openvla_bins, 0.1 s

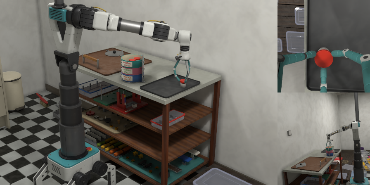R 293 -82 2623, 1 92 39, -32 -37 87, 41, tips 0 -27 199, 24 13 199, -23 13 199. Base. Camera 995, 0 -92 -39

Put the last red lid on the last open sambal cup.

128 129 129 128 128 128 38 128 128 128 128 128 128 128 128 128 128 128 128
